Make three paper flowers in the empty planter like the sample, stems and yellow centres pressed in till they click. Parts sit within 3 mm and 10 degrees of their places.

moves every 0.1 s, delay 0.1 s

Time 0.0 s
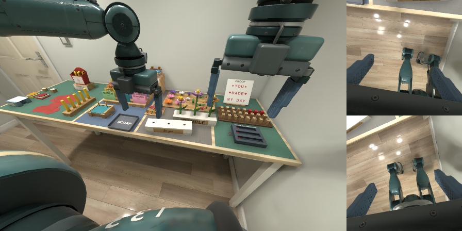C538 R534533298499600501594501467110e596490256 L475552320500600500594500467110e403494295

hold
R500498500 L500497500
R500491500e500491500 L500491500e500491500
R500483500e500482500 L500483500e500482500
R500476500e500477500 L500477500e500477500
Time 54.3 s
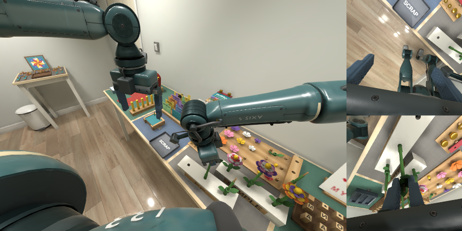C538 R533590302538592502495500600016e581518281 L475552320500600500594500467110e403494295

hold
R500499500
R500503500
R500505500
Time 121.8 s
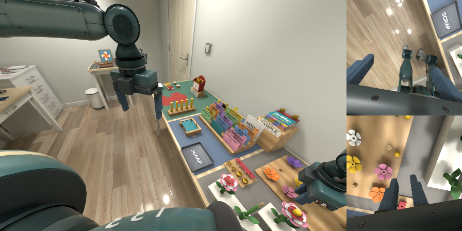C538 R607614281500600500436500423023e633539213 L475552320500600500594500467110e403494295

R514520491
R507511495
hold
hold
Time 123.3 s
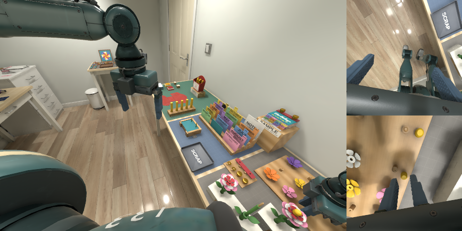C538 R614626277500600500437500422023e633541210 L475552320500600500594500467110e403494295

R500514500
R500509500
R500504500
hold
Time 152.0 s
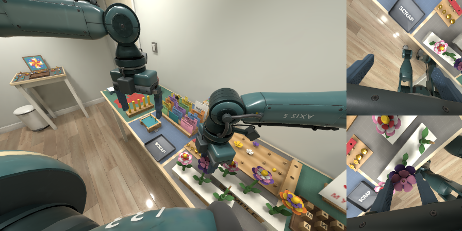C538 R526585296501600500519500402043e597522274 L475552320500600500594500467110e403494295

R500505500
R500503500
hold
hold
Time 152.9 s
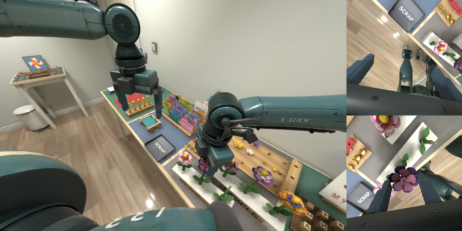C538 R526587296501600500519500402050e597523274 L475552320500600500594500467110e403494295

hold
hold
R502492502500499500500
R505484505
R513487514500498501500
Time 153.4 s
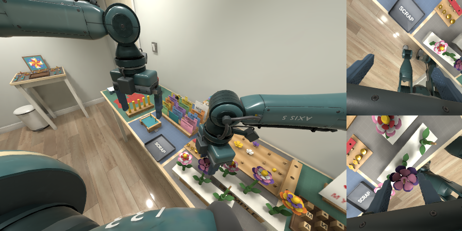C538 R526585296501600500520500402050e597522274 L475552320500600500594500467110e403494295

R522497522500497501490
R531507529500496500500
R536514532500496500500
R539518531500496500500
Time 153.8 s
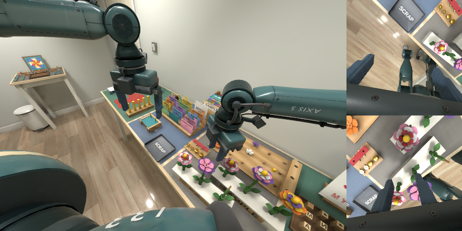C538 R535584305500600501523501403041e602523271 L475552320500600500594500467110e403494295

R540519529500496500500
R541521527500496500500e510511493
R542523526500496500500
R543523525500496500500
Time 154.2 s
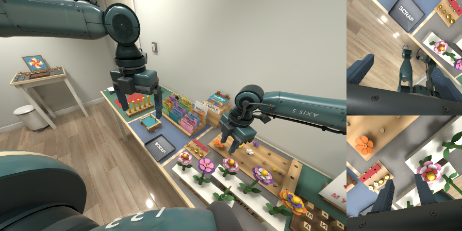C538 R552592318499600500529500404040e607529267 L475552320500600500594500467110e403494295

R542523522500496500500
R543524520500497500500
R543525519501497500500
R544525518501496499500
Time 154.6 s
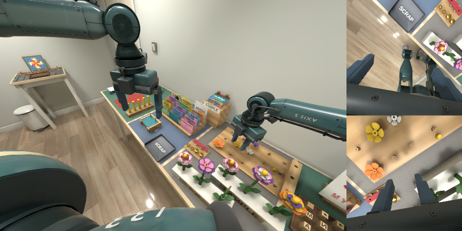C538 R570602328499600499534500406040e610535265 L475552320500600500594500467110e403494295

R544525516500496499500
R542526514500496500500
R540526511500496500500
R531523507
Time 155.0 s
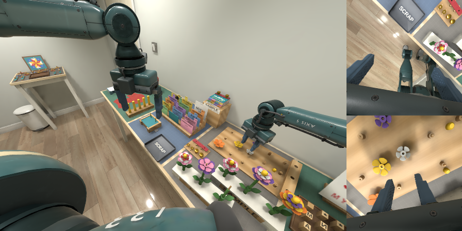C538 R591615335499600499540500408040e611542265 L475552320500600500594500467110e403494295

R521518504
R510510503
hold
hold
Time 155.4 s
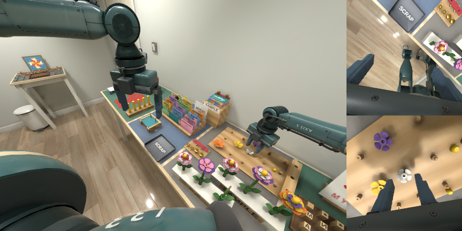C538 R599621337500600499541499409040e609547265 L475552320500600500594500467110e403494295

hold
R499509500501499500500
R499518500
R499518500
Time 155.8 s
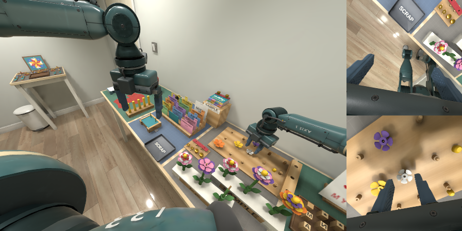C538 R599624337500600500542500409040e609547265 L475552320500600500594500467110e403494295

R500512500
hold
hold
R499500500
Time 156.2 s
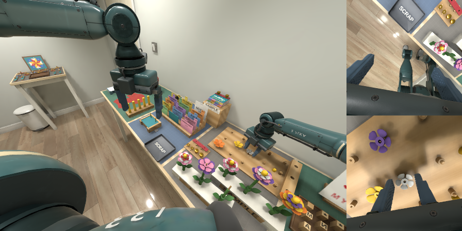C538 R599628337500600500542500409040e608550266 L475552320500600500594500467110e403494295

R500500500500500500497
R500500500
R500500500500500500497
hold
R500500500500500500497
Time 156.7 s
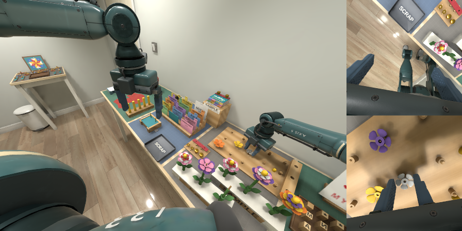C538 R599628337500600500542500409034e608550266 L475552320500600500594500467110e403494295

hold
hold
hold
hold
R500500500500500500496
R500500500500500500509
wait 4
R498489499
R495476498500501500500
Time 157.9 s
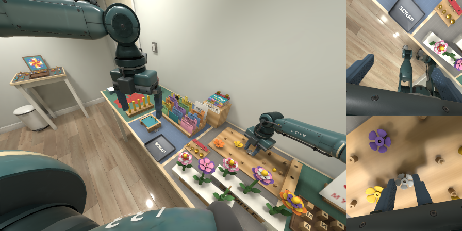C538 R599628337500600500542500409032e608550266 L475552320500600500594500467110e403494295

R487466493500502500500
R478463487500503500500e511477492
R472463484500504500500e510476491
R468466481500504500500e507479492 Le500499500
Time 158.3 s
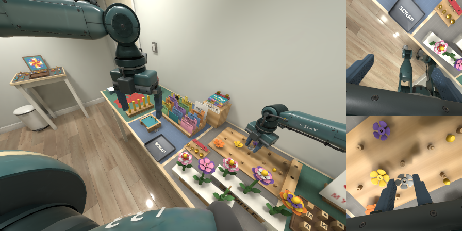C538 R594615334500600501540501408033e612542263 L475552320500600500595500467110e403494295

R465469480499504500500
R464472479499504500500
R462473479500504500500
R461475478500503501500
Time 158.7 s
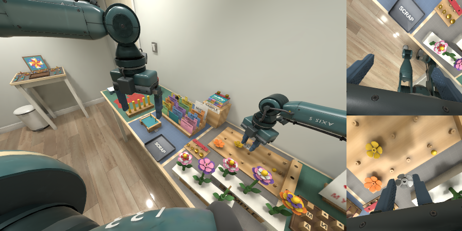C538 R579601326501600501534500406032e615535260 L475552320500600500594500467110e403494295

R459478477499503501500
R459481477499504500500
R458483477500504500500
R457485476500504500500
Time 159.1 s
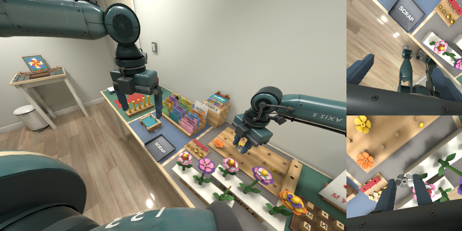C538 R562592316500600501529500404032e613529261 L475552320500600500594500467110e403494295

R457486475500504500500e486487512
R457487476500504501500e483485513
R459486477499504501500e481487514
R462486478499503500500
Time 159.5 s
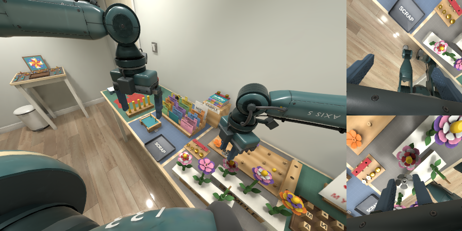C538 R543585305500600501523501403032e607524266 L475552320500600500594500467110e403494295

R469488483500502500500
R478490488
R489494494
R497498498
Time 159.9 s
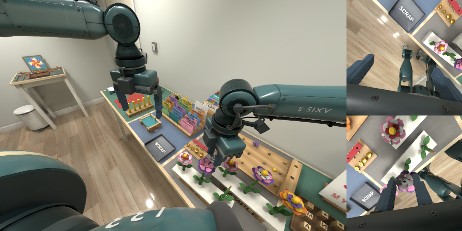C538 R530580297500600501520501402032e600520271 L475552320500600500594500467110e403494295

hold
hold
hold
R496502500
R493505499
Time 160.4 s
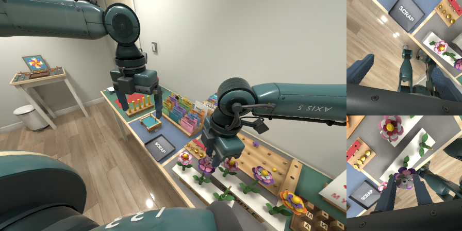C538 R529580297500600500520500402032e600519271 L475552320500600500594500467110e403494295

R492507499
R494508499
R497506499
R499504500
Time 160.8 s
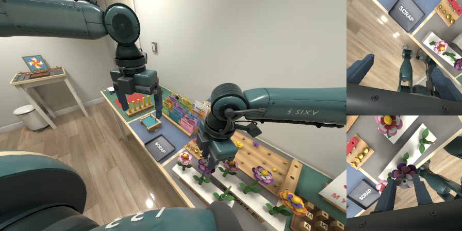C538 R526583296500600500520500402032e597520273 L475552320500600500594500467110e403494295

R500504500
R500506500
R500507500
R500507500
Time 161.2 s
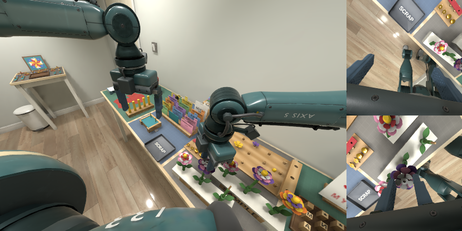C538 R526585296500600500520500402032e597521274 L475552320500600500594500467110e403494295

R500505500
hold
hold
hold
R500499500500500500510
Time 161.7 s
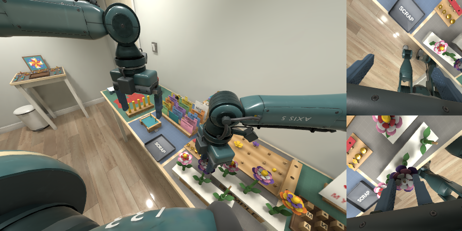C538 R526586296500600500520500402032e597523274 L475552320500600500594500467110e403494295

R500499500500500500508
hold
hold
hold
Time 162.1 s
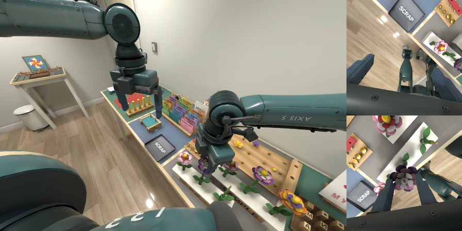C538 R526586296500600500520500402040e597523274 L475552320500600500594500467110e403494295

hold
R500491500
R503483502500499500500
R512486507500498500500
R524495513500498500483
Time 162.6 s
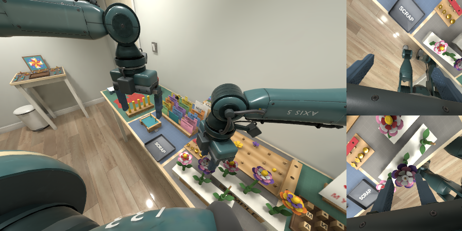C538 R527582297500600501521501402040e598521273 L475552320500600500594500467110e403494295

R537503517500497500500
R547509519499497500500
R551514517499497500500
R551518513500497500500e525511477
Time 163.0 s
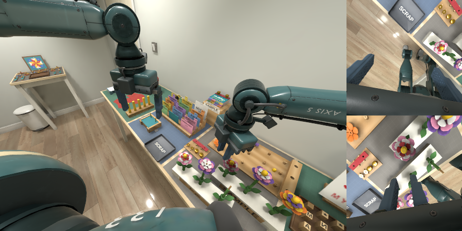C538 R544584304500600500525500403023e606523267 L475552320500600500594500467110e403494295

R550522510500497500500e524512476
R549525507500497500500e521514477
R548528504500497499500e519514477
R547530501500497499500e517514477
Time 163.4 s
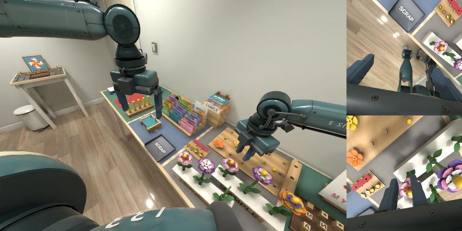C538 R565594308500600500530500404023e617529257 L475552320500600500594500467110e403494295

R545533499500497500500e515515478
R542535497500497500500
R537538495500497500500
R532540494
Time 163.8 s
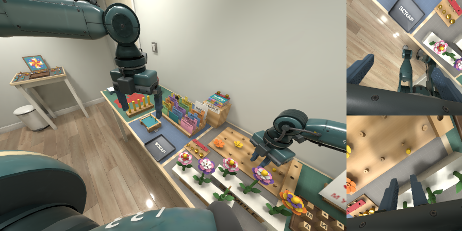C538 R584608308500600499534500406023e623536248 L475552320500600500594500467110e403494295

R521535495500499499500
R511527497
R504515499
R501505500501500500500
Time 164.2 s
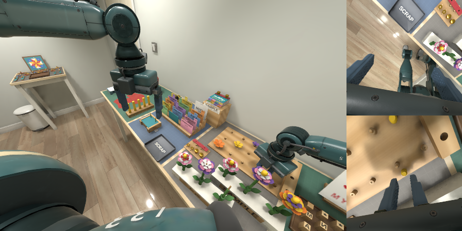C538 R592622306500600499535499406023e625542244 L475552320500600500594500467110e403494295

hold
hold
R500506500
R500512500500499501500
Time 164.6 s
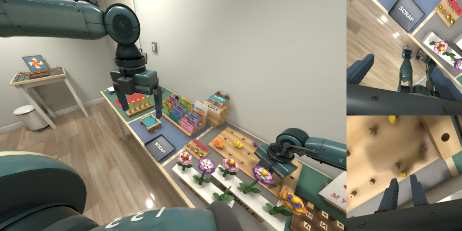C538 R592622306500600500535500406023e625543243 L475552320500600500594500467110e403494295

R500518500
R500519500
R499515500
R500508500
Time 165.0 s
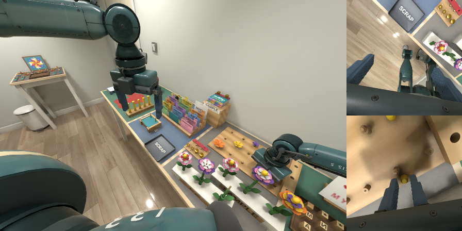C538 R592630306499600500536500407023e625546244 L475552320500600500594500467110e403494295

R501504500
hold
hold
R499500500500500500477
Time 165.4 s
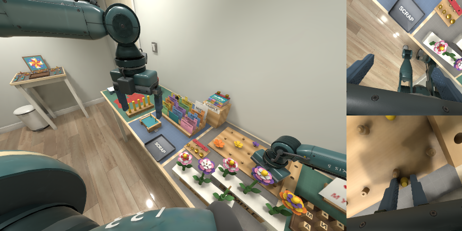C538 R592631306500600500536500407023e624547245 L475552320500600500594500467110e403494295

hold
hold
hold
hold
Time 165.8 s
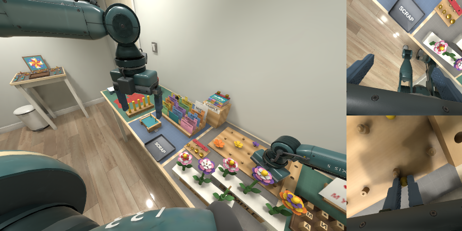C538 R592631306500600500536500407014e624547245 L475552320500600500594500467110e403494295

hold
R498488501
R495475502
R488463503e500483503
R481457505e499479505
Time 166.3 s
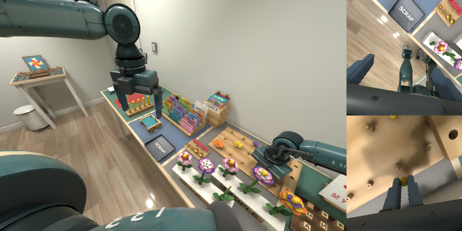C538 R591626307500600500536500407013e625545244 L475552320500600500594500467110e403494295

R475454506
R471455505
R468457504
R465459502500501500500
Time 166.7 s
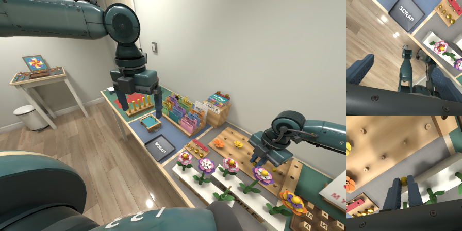C538 R579605309500600500536500407013e623537248 L475552320500600500594500467110e403494295

R462462500
R459465498
R456471495e482482521
R454477491e480482521
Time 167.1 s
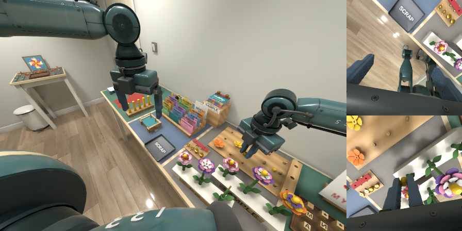C538 R563589308500600500535500406013e618529255 L475552320500600500594500467110e403494295

R452484486
R451490483
R451494481
R454495481500501500500
